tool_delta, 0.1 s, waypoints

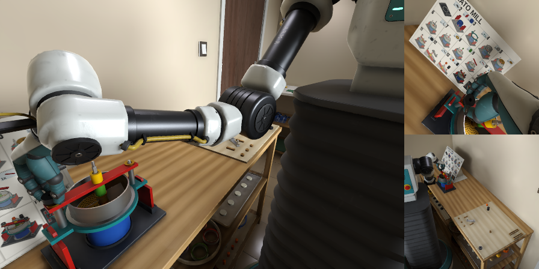R -268 245 271, 1 100 0, -91 1 41, 22, tips 15 28 124, 23 65 125, 6 65 125, -10 43 56, -22 42 51. Base. Camera 425, 1 41 91, 100 -2 0

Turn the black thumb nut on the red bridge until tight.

R500501500500500550486t502514496i499494498m501494497r500500500l501498501 B500500500
